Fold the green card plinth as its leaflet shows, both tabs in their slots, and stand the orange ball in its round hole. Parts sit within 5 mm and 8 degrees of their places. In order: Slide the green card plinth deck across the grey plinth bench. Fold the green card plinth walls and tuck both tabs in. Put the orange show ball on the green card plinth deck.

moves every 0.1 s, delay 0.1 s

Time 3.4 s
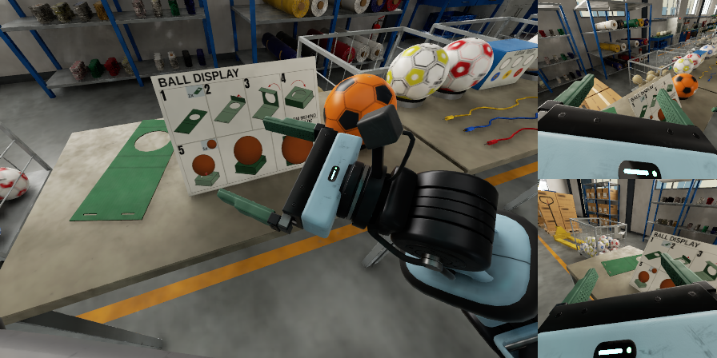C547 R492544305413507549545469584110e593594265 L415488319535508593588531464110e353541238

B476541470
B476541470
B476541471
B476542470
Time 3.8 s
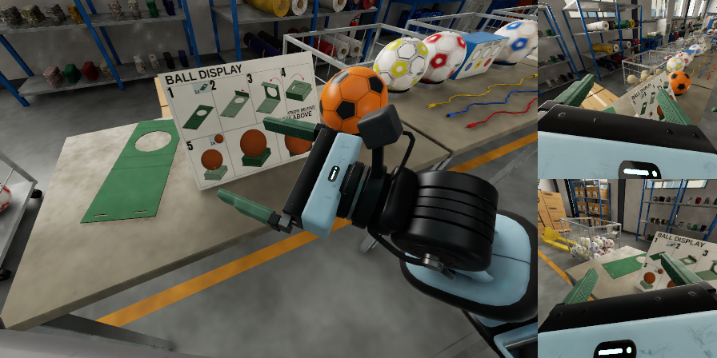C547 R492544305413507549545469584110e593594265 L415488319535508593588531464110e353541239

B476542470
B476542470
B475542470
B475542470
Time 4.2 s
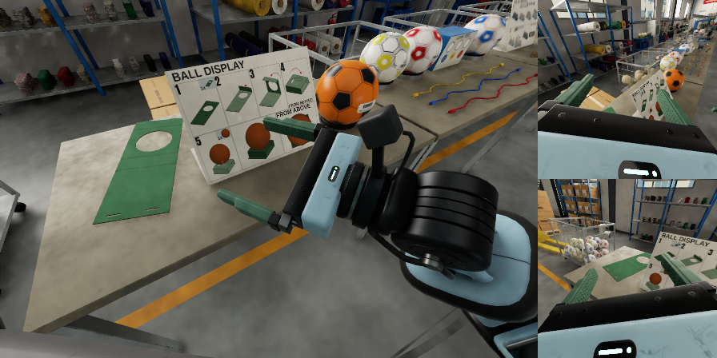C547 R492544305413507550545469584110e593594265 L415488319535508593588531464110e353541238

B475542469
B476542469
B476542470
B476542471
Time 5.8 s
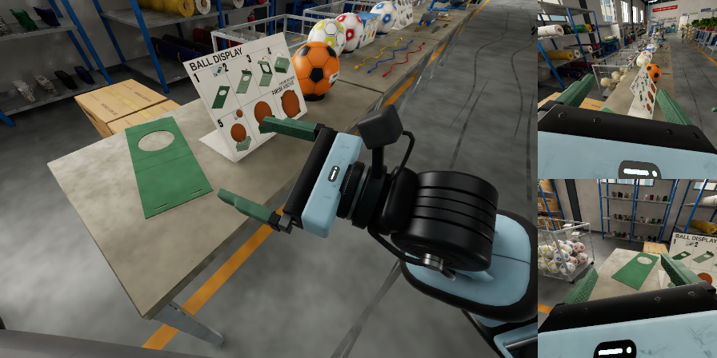C547 R492544305413507550545469584110e594594267 L415488319535508593588531464110e354541238

B480533476
B481532477
B482530478
B483529479
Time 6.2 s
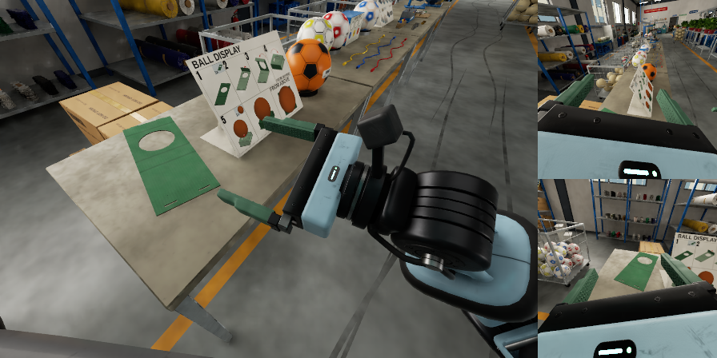C547 R492544305413507550545469584110e594594267 L415488319535508593588531464110e354541238

B483529479
B484528480
B485526481
B485524482
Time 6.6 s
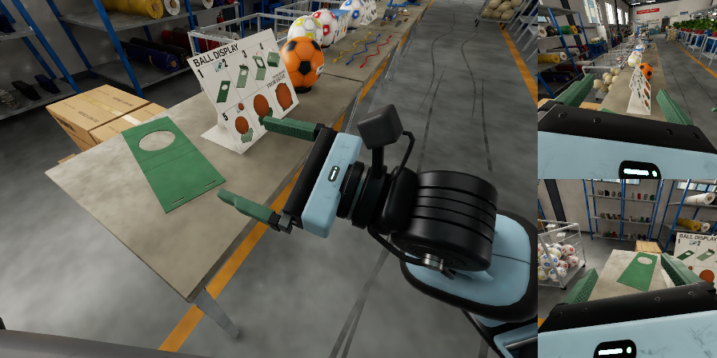C547 R492544305413507550545469584110e594594267 L415488319535508593588531464110e354541238

B486522484
B487522485
B488520486
B489519486
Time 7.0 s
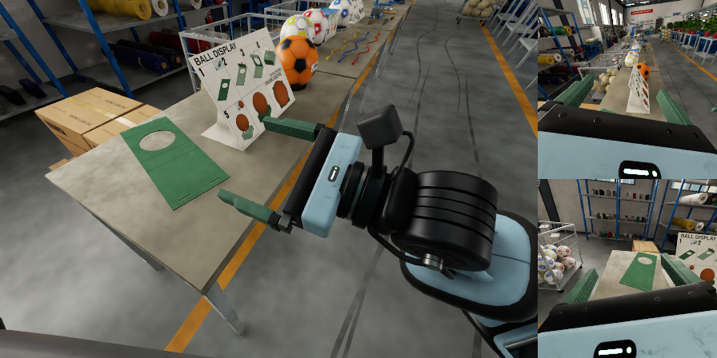C547 R492544305413507550545469584110e593594265 L415488319535508593588531464110e353541238

B490517487
B490516488
B491514490
B492513491
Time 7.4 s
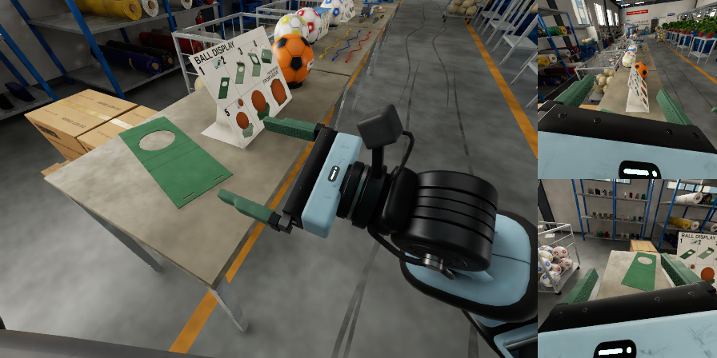C547 R492544305413507550545469584110e593594265 L415488319535508593588531464110e353541239

B493511492
B494510493
B496508494
B497506495
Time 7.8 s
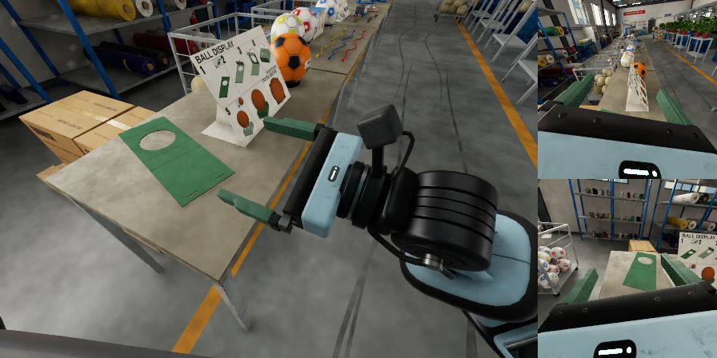C547 R492544305413507550545469584110e593594266 L415488319535508593588531464110e353541238

B497504497
B498503498
hold
hold
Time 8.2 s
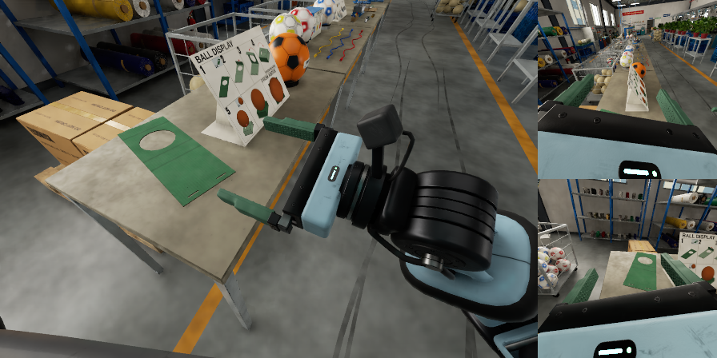C547 R492544305413507550545469584110e593594265 L415488319535508593588531464110e353541239

hold
hold
hold
hold
hold
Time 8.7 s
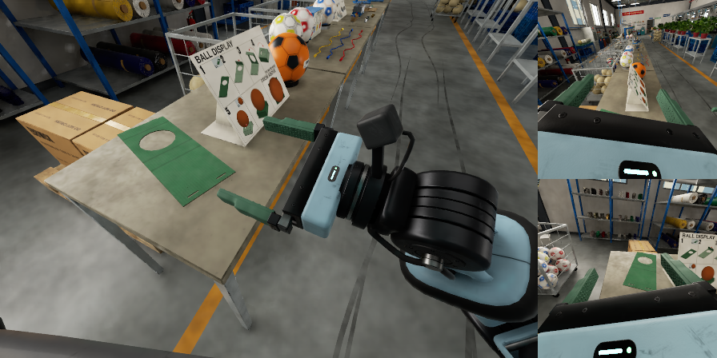C547 R492544305413507550545469584110e593594265 L415488319535508593588531464110e353541238

hold
B499502500
B498505499
B497509498
B495514498
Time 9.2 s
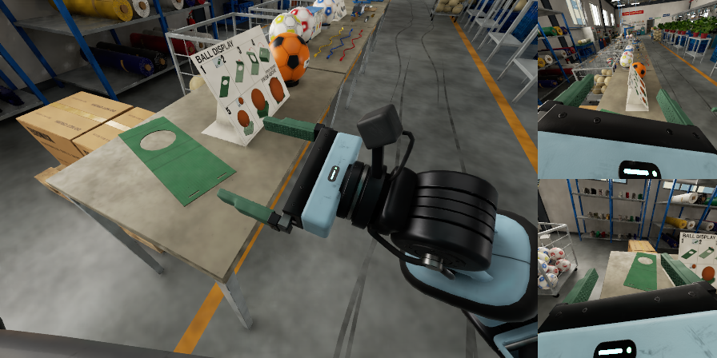C547 R492544305413507549545469584110e593594265 L415488319535508593588531464110e353541238

B493519497
B492523496
B491526496
B489528495
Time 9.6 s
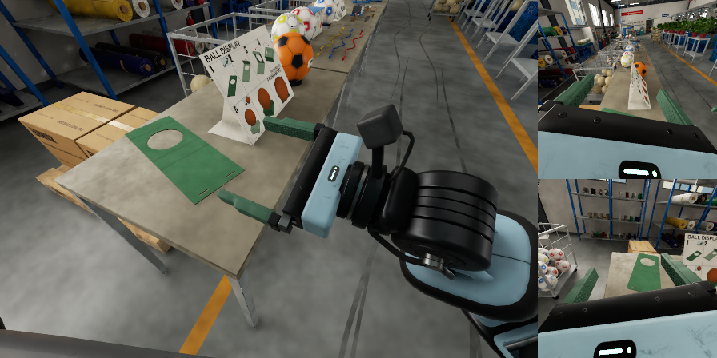C547 R492544305413507549545469584110e594594266 L415488319535508593588531464110e354541239

B488531495
B488534494
B487536494
B486537494
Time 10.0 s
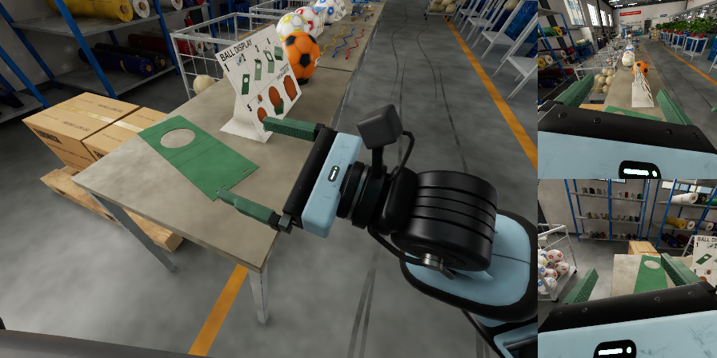C547 R492544305413507549545469584110e594594266 L415488319535508593588531464110e355541239

B486537494
B486538494
B486538493
B487537493
